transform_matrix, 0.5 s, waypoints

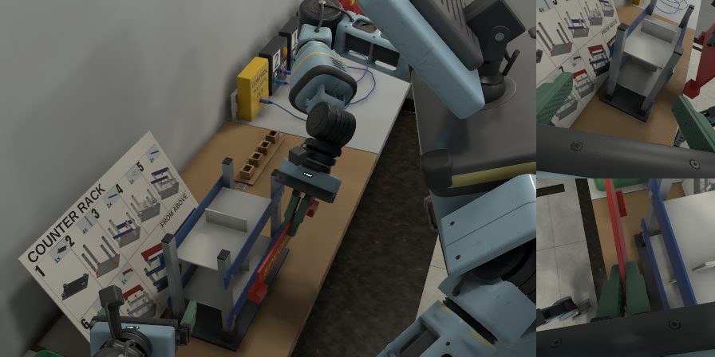R 362 27 230, 30 58 -76, 94 -30 14, 5. L 551 266 265, 5 -91 -40, -100 -5 -1, 110. Base. Camera 294 826 986, 10 -78 -62, -99 -13 -1
right matrix: 0.151 0.942 0.299 0.362 0.756 -0.305 0.579 0.027 0.636 0.139 -0.759 0.230; gripper: 0.005
left matrix: 0.013 -0.999 0.050 0.551 -0.403 -0.051 -0.914 0.266 0.915 -0.008 -0.403 0.265; gripper: 0.110
base: 0.000 0.000 0.000

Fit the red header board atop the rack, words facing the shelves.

right matrix: 0.159 0.950 0.269 0.411 0.754 -0.293 0.587 0.013 0.637 0.110 -0.763 0.326; gripper: 0.000
left matrix: 0.014 -0.999 0.050 0.551 -0.404 -0.051 -0.913 0.266 0.915 -0.007 -0.404 0.264
